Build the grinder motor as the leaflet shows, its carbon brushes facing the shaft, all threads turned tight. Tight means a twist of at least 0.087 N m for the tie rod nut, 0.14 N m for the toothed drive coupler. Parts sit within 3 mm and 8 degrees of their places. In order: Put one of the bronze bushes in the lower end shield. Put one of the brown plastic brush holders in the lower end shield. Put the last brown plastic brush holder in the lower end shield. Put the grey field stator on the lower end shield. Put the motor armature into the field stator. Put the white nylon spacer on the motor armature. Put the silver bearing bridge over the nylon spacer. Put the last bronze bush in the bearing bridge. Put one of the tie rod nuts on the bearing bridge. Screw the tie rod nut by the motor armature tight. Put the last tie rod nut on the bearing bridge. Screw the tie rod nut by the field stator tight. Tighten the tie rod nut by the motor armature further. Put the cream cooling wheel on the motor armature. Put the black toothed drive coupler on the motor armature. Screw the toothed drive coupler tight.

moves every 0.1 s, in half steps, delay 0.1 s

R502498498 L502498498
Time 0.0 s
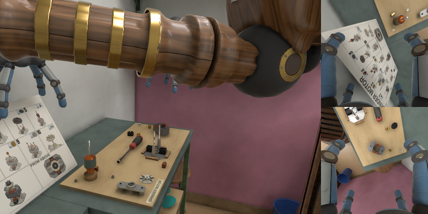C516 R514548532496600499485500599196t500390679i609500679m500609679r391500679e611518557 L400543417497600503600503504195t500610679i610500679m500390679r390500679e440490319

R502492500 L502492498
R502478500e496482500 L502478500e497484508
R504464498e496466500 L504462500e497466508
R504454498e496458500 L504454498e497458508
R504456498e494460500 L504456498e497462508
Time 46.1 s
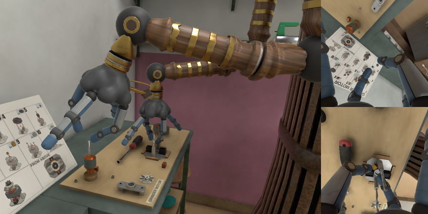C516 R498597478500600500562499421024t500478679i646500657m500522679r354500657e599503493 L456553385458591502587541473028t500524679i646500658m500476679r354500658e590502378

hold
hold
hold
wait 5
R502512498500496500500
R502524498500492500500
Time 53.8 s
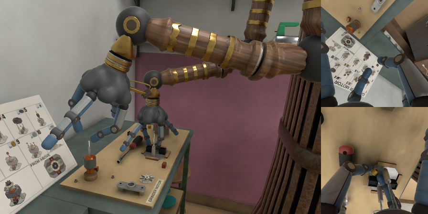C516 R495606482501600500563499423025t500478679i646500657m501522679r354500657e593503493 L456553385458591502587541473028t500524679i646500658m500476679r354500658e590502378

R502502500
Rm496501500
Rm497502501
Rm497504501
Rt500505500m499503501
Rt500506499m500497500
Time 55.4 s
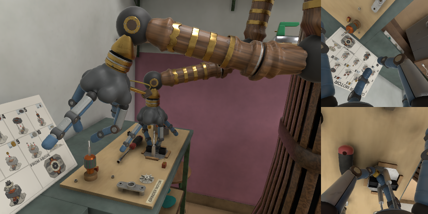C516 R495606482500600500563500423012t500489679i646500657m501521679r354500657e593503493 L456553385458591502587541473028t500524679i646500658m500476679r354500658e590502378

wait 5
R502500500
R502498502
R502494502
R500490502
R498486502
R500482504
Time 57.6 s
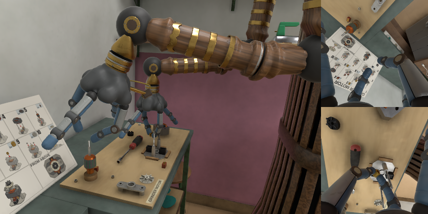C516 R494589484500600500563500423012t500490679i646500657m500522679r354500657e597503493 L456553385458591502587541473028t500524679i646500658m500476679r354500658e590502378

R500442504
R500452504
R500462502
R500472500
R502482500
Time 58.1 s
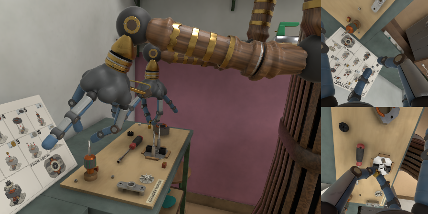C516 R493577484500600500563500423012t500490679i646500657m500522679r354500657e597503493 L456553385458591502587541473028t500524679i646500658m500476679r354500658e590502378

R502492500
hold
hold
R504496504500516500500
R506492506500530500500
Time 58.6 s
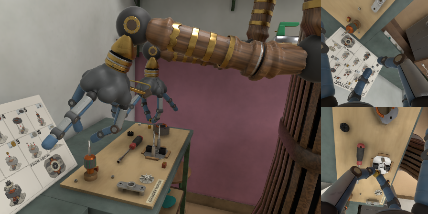C516 R493576485500600500560500420012t500490679i646500657m500522679r354500657e597503493 L456553385458591502587541473028t500524679i646500658m500476679r354500658e590502378

R507494510500534500500
R507498512500536500500
R509500515500536500500
R509502515500534500500
R509504517500534500500
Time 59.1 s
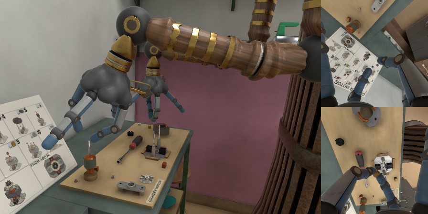C516 R495575488500600500530500405012t500490679i646500657m500522679r354500657e599503493 L456553385458591502587541473028t500524679i646500658m500476679r354500658e590502378

R509506517500534500500
R509508517500534500500
R509508517500534500500
R509510517500534500500
R509514517502534500500
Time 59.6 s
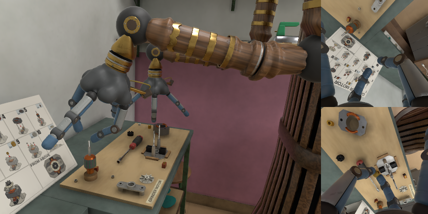C516 R497578492500600499497499400012t500490679i646500657m500522679r354500657e601503493 L456553385458591502587541473028t500524679i646500658m500476679r354500658e590502378

R509516517502534500500
R511518517500534500500
R511522517500534502500
R509524517500534502500
R509528515500534500500
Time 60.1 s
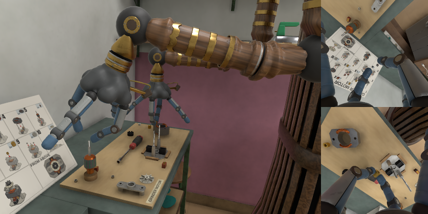C516 R499584497500600500465500407012t500490679i646500657m500522679r354500657e603503494 L456553385458591502587541473028t500524679i646500658m500476679r354500658e590502378

R509532515500534500500
R509538515500534500500
R507544514500534500500
R505552512500532502500
R505556508500530502500
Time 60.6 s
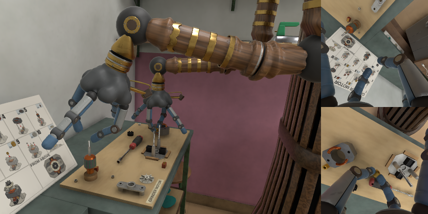C516 R500595501500600500436500423012t500490679i646500657m500522679r354500657e602503494 L456553385458591502587541473028t500524679i646500658m500476679r354500658e590502378

R508552505500522500500
R506542502500514500500
R502528500502508502500
R502516500
R502508500
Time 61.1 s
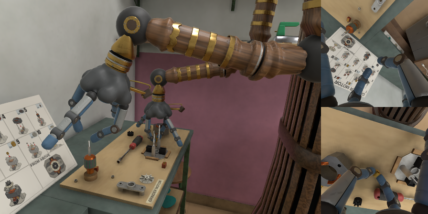C516 R501606501500600500427500432012t500490679i646500657m500522679r354500657e600503494 L456553385458591502587541473028t500524679i646500658m500476679r354500658e590502378

R502506500
hold
R502500500
hold
hold
Rt500496500m500503500
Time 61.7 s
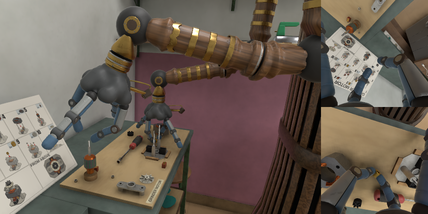C516 R501607501500600500427500432012t500490679i646500657m500522679r354500657e600503494 L456553385458591502587541473028t500524679i646500658m500476679r354500658e590502378

hold
Rt500496500m500503500
Rt500495500m500503500
Rt500495500m500503500
Rt500495500m500504500
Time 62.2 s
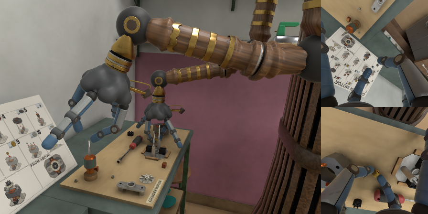C516 R501607501500600500427500432023t500483678i646500657m500525679r354500657e600503494 L456553385458591502587541473028t500524679i646500658m500476679r354500658e590502378

Rt500495500m500503501
Rt500495500m500501501
Rt500495500
Rt500495500m500500501
Rm500500501
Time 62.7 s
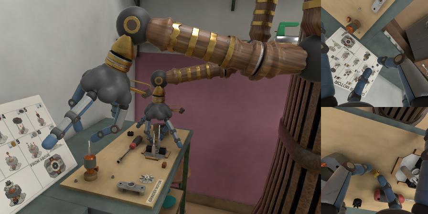C516 R501607501500600500427500432032t500475678i646500657m500526679r354500657e600503494 L456553385458591502587541473028t500524679i646500658m500476679r354500658e590502378

hold
hold
R502496500
R500490500m499501500
R498478498m500501499
R498468496
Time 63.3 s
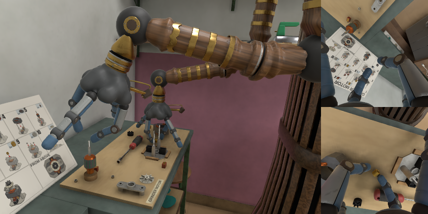C516 R501605501500600500427500432034t500473678i646500657m500526680r354500657e600503494 L456553385458591502587541473028t500524679i646500658m500476679r354500658e590502378

R498462496
R498462496
R500472498
R502486500
R502494500
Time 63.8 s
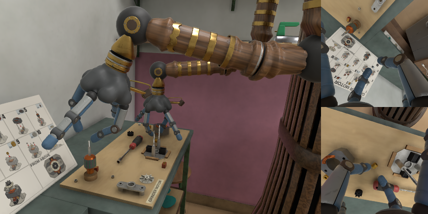C516 R500597500500600500427500432035t500473678i646500657m500527679r354500657e602503494 L456553385458591502587541473028t500524679i646500658m500476679r354500658e590502378

hold
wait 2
Rr498500498
Rr507500506
Rr507500506
Rr507500506
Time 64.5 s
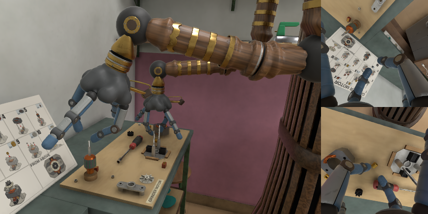C516 R500596500500600500427500432035t500473678i646500657m500527679r358500661e602503494 L456553385458591502587541473028t500524679i646500658m500476679r354500658e590502378

Rr507500505
Rr507500505
Rr507500505
Rr507500505
Rr507500505
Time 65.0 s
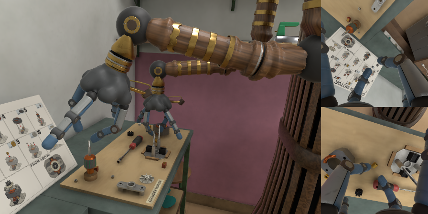C516 R500596500500600500427500432035t500473678i646500657m500527679r367500668e602503494 L456553385458591502587541473028t500524679i646500658m500476679r354500658e590502378

Rr508500505
Rr508500504
Rr508500504
Rr508500504
Rr508500504
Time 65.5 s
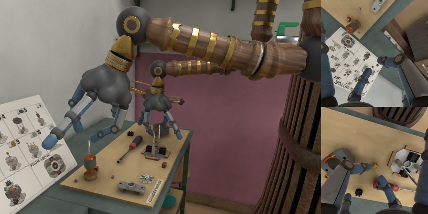C516 R500596500500600500427500432035t500473678i646500657m500527679r379500675e602503494 L456553385458591502587541473028t500524679i646500658m500476679r354500658e590502378

Rr508500504
Rr508500503
Rr508500503
Rr508500503
Rr508500503
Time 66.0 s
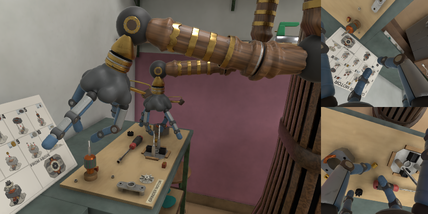C516 R500596500500600500427500432035t500473678i646500657m500527679r391500680e602503494 L456553385458591502587541473028t500524679i646500658m500476679r354500658e590502378

Rr508500503
Rr508500502
Rr508500502
Rr508500502
Rr508500502
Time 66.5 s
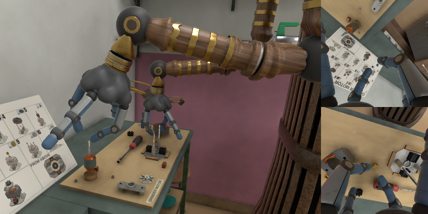C516 R500596500500600500427500432035t500473678i646500657m500527679r403500684e602503494 L456553385458591502587541473028t500524679i646500658m500476679r354500658e590502378

Rr508500502
Rr509500502
Rr509500501
Rr509500501
Rr509500501
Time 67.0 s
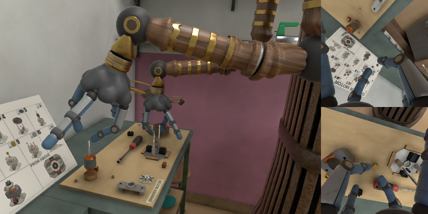C516 R500596500500600500427500432035t500473678i646500657m500527679r417500686e602503494 L456553385458591502587541473028t500524679i646500658m500476679r354500658e590502378

Rr509500501
Rr509500501
Rr509500500
Rr509500500
Rr509500500
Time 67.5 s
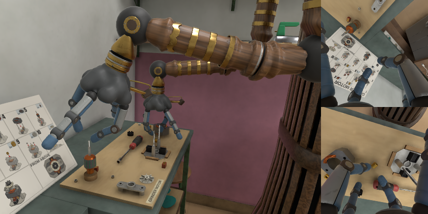C516 R500596500500600500427500432035t500473678i646500657m500527679r430500687e602503494 L456553385458591502587541473028t500524679i646500658m500476679r354500658e590502378

Rr509500500
Rr508500500
Rr508500499
Rr508500499
Rr508500499
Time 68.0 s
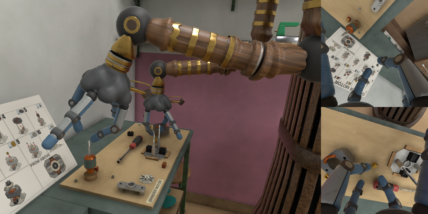C516 R500596500500600500427500432035t500473678i646500657m500527679r443500687e602503494 L456553385458591502587541473028t500524679i646500658m500476679r354500658e590502378

Rr508500499
Rr508500499
Rr508500498
Rr508500498
Rr508500498
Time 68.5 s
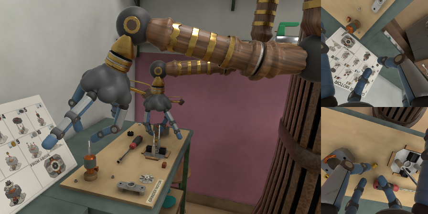C516 R500596500500600500427500432035t500473678i646500657m500527679r455500685e602503494 L456553385458591502587541473028t500524679i646500658m500476679r354500658e590502378

Rr508500498
Rr508500498
Rr508500498
Rr508500497
Rr508500497
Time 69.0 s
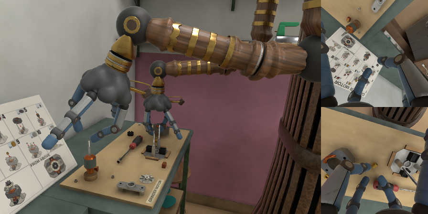C516 R500596500500600500427500432035t500473678i646500657m500527679r467500682e602503494 L456553385458591502587541473028t500524679i646500658m500476679r354500658e590502378

Rr508500497
Rr508500497
Rr507500497
Rr507500497
Rr507500496
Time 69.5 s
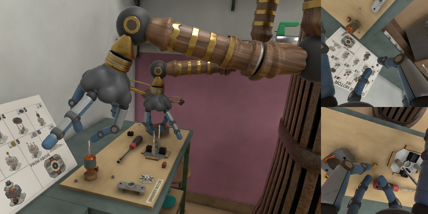C516 R500596500500600500427500432035t500473678i646500657m500527679r479500677e602503494 L456553385458591502587541473028t500524679i646500658m500476679r354500658e590502378

Rr507500496
Rr507500496
Rr507500496
Rr507500496
Rr507500496
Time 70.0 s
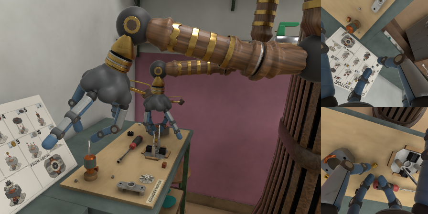C516 R500596500500600500427500432035t500473678i646500657m500527679r489500671e602503494 L456553385458591502587541473028t500524679i646500658m500476679r354500658e590502378

Rr507500495
Rr507500495
Rr506500495
Rr506500495
Rr506500495
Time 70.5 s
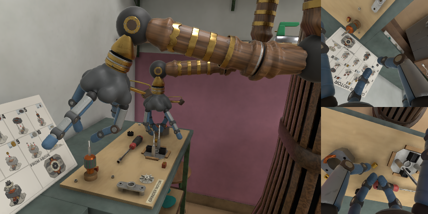C516 R500596500500600500427500432035t500473678i646500657m500527679r499500664e602503494 L456553385458591502587541473028t500524679i646500658m500476679r354500658e590502378

Rr506500495
Rr506500495
Rr506500495
Rr506500494
Rr505500494
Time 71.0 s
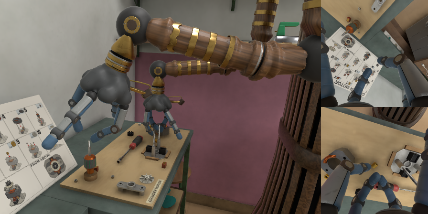C516 R500596500500600500427500432035t500473678i646500657m500527679r509500656e602503494 L456553385458591502587541473028t500524679i646500658m500476679r354500658e590502378

Rr505500494
Rr505500494
Rr505500494
Rr505500494
Rr505500494
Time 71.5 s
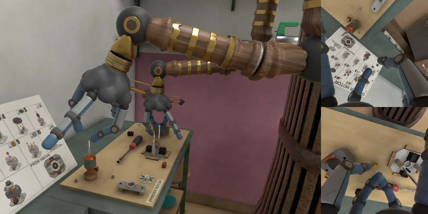C516 R500596500500600500427500432035t500473678i646500657m500527679r516500647e602503494 L456553385458591502587541473028t500524679i646500658m500476679r354500658e590502378

Rr504500494
Rr504500494
Rr504500494
Rr504500494
Rr504500494
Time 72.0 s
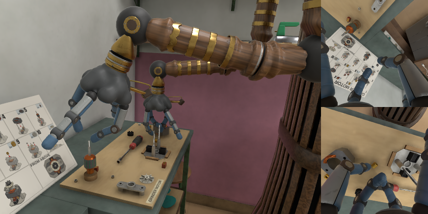C516 R500596500500600500427500432035t500473678i646500657m500527679r523500638e602503494 L456553385458591502587541473028t500524679i646500658m500476679r354500658e590502378

Rr504500493
Rr503500494
hold
Rr501500497
Rr500500497
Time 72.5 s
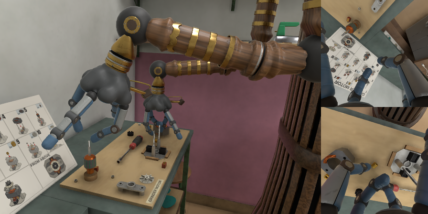C516 R500596500500600500427500432035t500473678i646500657m500527679r527500627e602503494 L456553385458591502587541473028t500524679i646500658m500476679r354500658e590502378

hold
Rr500500497
Rr500500497
R502502500
R502518498498502500500r500500497
R502534498
R502540498500502500500r500500497
R500536498
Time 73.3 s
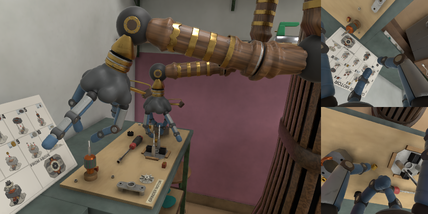C516 R500602500500600500426500432035t500473678i646500657m500527679r527500623e600503494 L456553385458591502587541473028t500524679i646500658m500476679r354500658e590502378

R502526500r500500497
R502516500
Rr500500497
hold
R504500500m500502500r500500498
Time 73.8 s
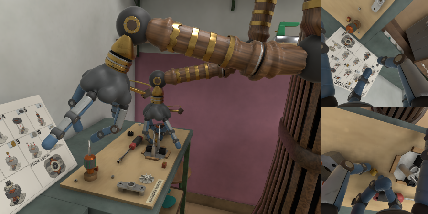C516 R500607500500600500426500433034t500473678i646500657m500526679r527500619e598503494 L456553385458591502587541473028t500524679i646500658m500476679r354500658e590502378

Rm500502501r499500498
Rm500503501r499500498
Rt500500501r499500498
Rt500503502m500498501r500500497
Rm500497500r500500497
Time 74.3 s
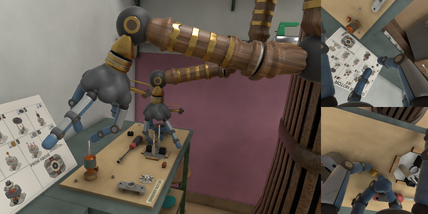C516 R500607500500600500426500433035t500474679i646500657m500528679r526500616e599503494 L456553385458591502587541473028t500524679i646500658m500476679r354500658e590502378

hold
R500504498
hold
Rm500499500
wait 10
R500502498
R500500498
hold
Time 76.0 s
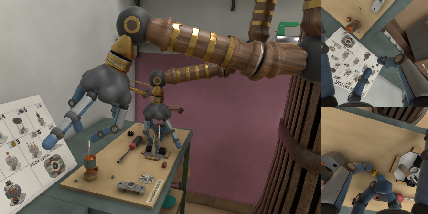C516 R500607500501600500426501433029t500476680i646500657m500524679r526500614e598503494 L456553385458591502587541473028t500524679i646500658m500476679r354500658e590502378

R502500500
hold
hold
Rt500507499m500497500
Rt500503501m500495499
Rt500510496m500495498
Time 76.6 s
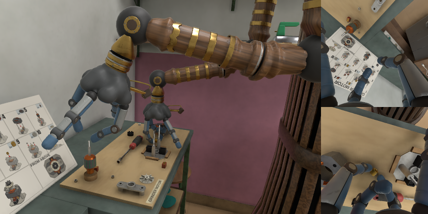C516 R500607500500600500426500433022t500481680i646500657m500522679r526500614e598503494 L456553385458591502587541473028t500524679i646500658m500476679r354500658e590502378

Rt500511495m500494498
Rm500494498
Rt500506497
Rm500494497
hold
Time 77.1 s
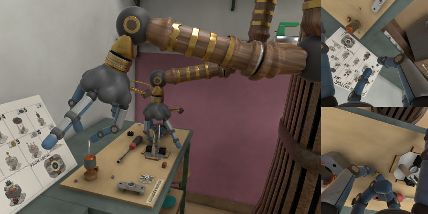C516 R500607500500600500426500433012t500488677i646500657m500520678r526500614e599503494 L456553385458591502587541473028t500524679i646500658m500476679r354500658e590502378

Rm500493497
hold
hold
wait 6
Rt500495501m500503500
hold
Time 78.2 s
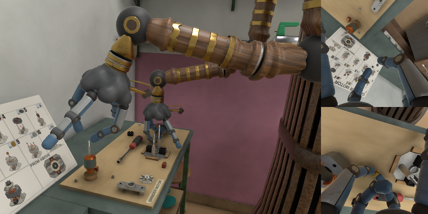C516 R500607500500600500426500433012t500488677i646500657m500519679r526500614e599503494 L456553385458591502587541473028t500524679i646500658m500476679r354500658e590502378

Rt500494501m500503500
Rt500494501m500503500
Rt500494501m500501500
Rt500497500
Rt500501499
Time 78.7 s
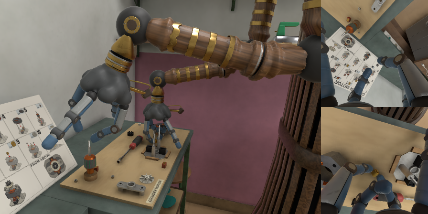C516 R500607500500600500426500433025t500478678i646500657m500523678r526500614e599503494 L456553385458591502587541473028t500524679i646500658m500476679r354500658e590502378

Rt500503498
Rt500503498
Rt500502498
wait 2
R500500498
R498500498
hold
R502500500
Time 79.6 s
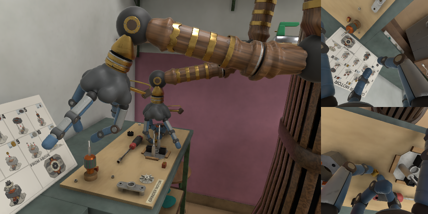C516 R499607500500600500426500433022t500482675i646500657m500523678r526500614e598503494 L456553385458591502587541473028t500524679i646500658m500476679r354500658e590502378

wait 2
R502500500
hold
Rt500503502
Rm500497500
Rt500503502m500496500
Rt500506499m500497500
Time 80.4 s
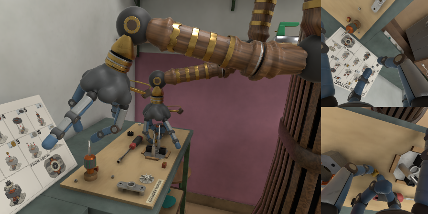C516 R499607500500600500426500433018t500484677i646500657m500521678r526500614e598503494 L456553385458591502587541473028t500524679i646500658m500476679r354500658e590502378

Rt500508497
Rt500510495
Rt500509495
Rt500507496m500498499
Rt500505497m500496499
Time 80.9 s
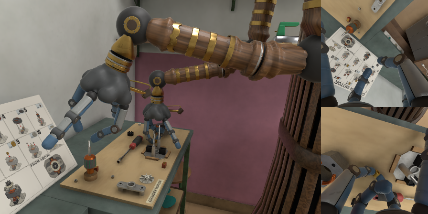C516 R499607500500600500426500433012t500490676i646500657m500522679r526500614e598503494 L456553385458591502587541473028t500524679i646500658m500476679r354500658e590502378

Rm500496498
hold
Rt500504498
hold
hold
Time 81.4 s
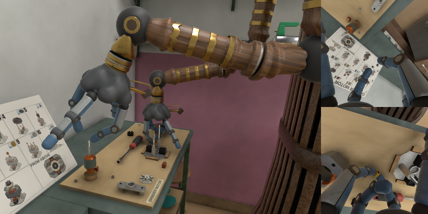C516 R499607500500600500426500433012t500490676i646500657m500522679r526500614e598503494 L456553385458591502587541473028t500524679i646500658m500476679r354500658e590502378

hold
hold
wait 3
R502484500
R502468500500502500500
R502454500498510506500
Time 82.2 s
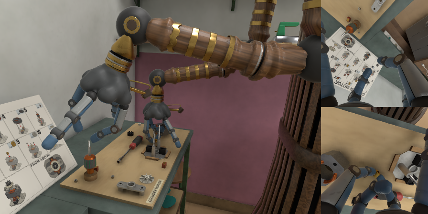C516 R499604500500600500426500433012t500491676i646500657m500523679r526500614e599503494 L456553385458591502587541473028t500524679i646500658m500476679r354500658e590502378

R504450500497518510500
R506466500498514506500t500503498
hold
R500500500500502500500m500494497
R500500500
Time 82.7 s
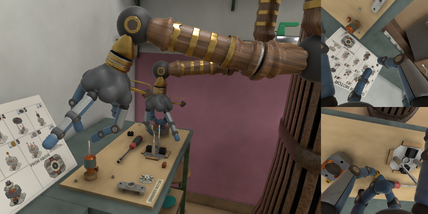C516 R500597500496600498420495440012t500491676i646500657m500523679r526500614e604503494 L457553385458591502587541473028t500524679i646500658m500476679r354500658e590502378

hold
R504496500500502502500
R506482500498514506500
R510468501493526512500
R512466499491532515500
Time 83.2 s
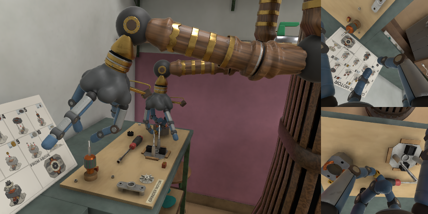C516 R500593500491600497414491449012t500491676i646500657m500522679r526500614e609503493 L456553385458591502587541473028t500524679i646500658m500476679r354500658e590502378

R514472499491534515500
R514476501489532515500
R512478499489532515500
R512482499487532513500
R514486499487532513500
